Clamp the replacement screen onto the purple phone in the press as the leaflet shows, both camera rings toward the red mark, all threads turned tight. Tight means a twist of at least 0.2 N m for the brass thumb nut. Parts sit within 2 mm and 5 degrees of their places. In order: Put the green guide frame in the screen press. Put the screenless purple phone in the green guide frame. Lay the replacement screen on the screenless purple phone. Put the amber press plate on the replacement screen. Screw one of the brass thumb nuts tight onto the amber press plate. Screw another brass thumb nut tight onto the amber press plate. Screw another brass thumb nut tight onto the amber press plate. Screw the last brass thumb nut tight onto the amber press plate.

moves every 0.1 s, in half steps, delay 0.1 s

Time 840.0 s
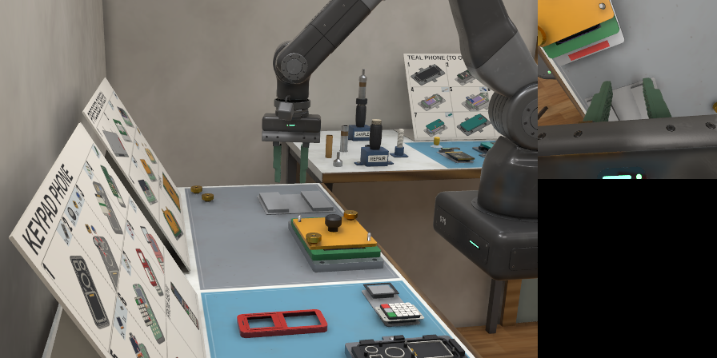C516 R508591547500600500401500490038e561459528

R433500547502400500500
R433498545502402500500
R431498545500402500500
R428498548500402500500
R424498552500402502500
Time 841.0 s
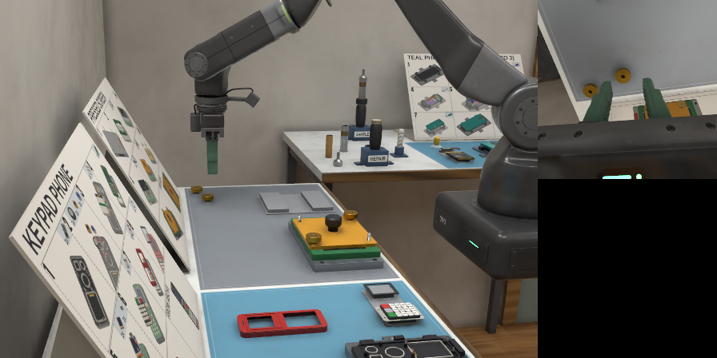C516 R469597574501600500517500401038e536482543

R498552500
R500530498
R502512498
hold
hold
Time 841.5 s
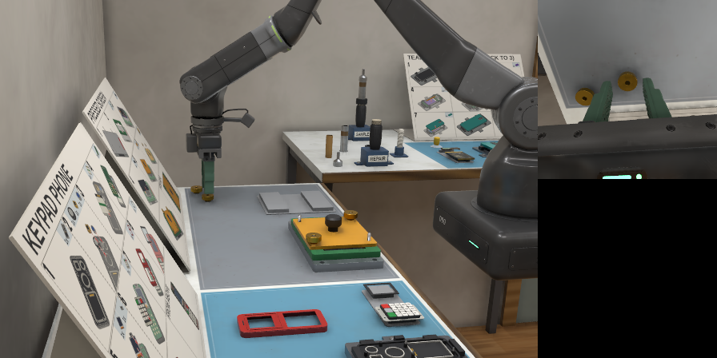C516 R468605574500600500519500402038e533486544

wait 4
R503498496
hold
hold
hold
R502506500
R500514500502500500500
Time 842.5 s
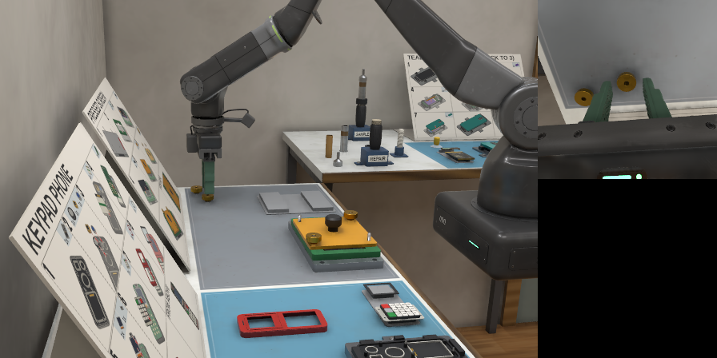C516 R468606574500600500519500402038e532487544

R500518500
R500516498
R502512500
R502508498
hold
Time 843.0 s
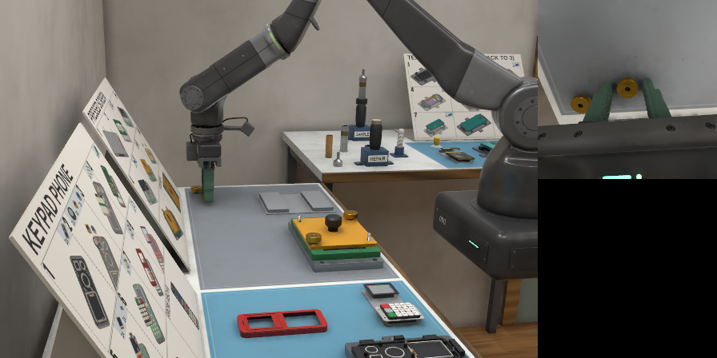C516 R468610574500600500519500402038e531489544

R502500498
R502498500500500500479
hold
hold
hold
hold
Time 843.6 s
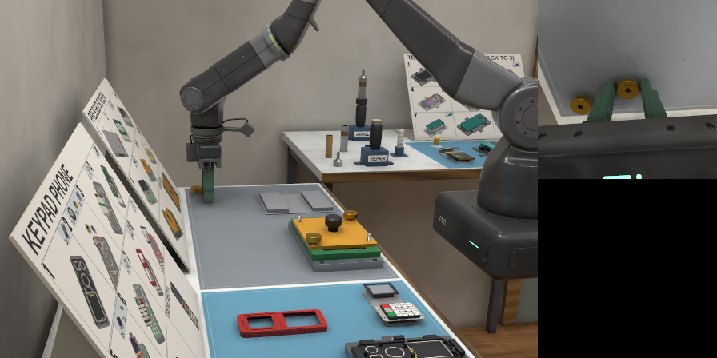C516 R468610574500600500519500402025e531489544

hold
hold
R502498498500500500490
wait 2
R502486498
R502470498
R502444498500488500500
R505424495500470500500
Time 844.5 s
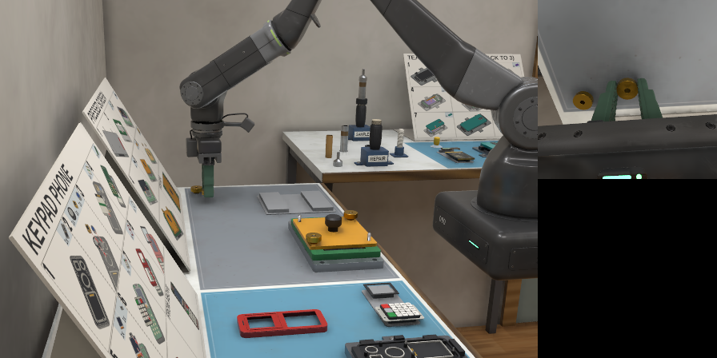C516 R468604574500600500523500403025e533486543

R522426475500444500500
R541444453500420500500
R555470441500406500500
R560490438500402500500
R558498438500402500500
